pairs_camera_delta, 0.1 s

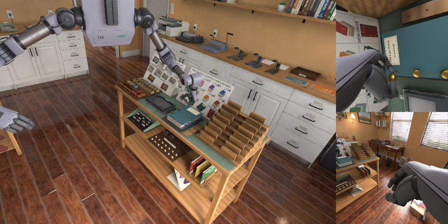R -592 54 826, 26 49 83, 91 18 -39, 14, tips 15 32 125, 22 62 125, 5 61 126, -11 40 66, -27 37 60. L 135 -80 1484, -62 37 69, -72 -61 -33, 8, tips 15 -29 108, 22 -60 110, 5 -45 62, -12 -43 55, -28 -40 51. Base. Camera 867, 8 -82 -56

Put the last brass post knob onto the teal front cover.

R: position x=+0 y=+0 z=+0 grip=-1 thumb thumb_x=+0 thumb_y=+0 thumb_z=+0 index index_x=+0 index_y=+0 index_z=+0 ring ring_x=+0 ring_y=+0 ring_z=+0 little little_x=+0 little_y=+0 little_z=+0 | L: position x=-5 y=+10 z=+11 rotation rx=+4.6 ry=-10.0 rz=-20.7 grip=-8 thumb thumb_x=+1 thumb_y=-7 thumb_z=-3 index index_x=-1 index_y=+8 index_z=-5 middle middle_x=+0 middle_y=+0 middle_z=+0 ring ring_x=+0 ring_y=+0 ring_z=+0 little little_x=+0 little_y=+0 little_z=+0 | base forward=+0 left=+0 turn_left=+0.0
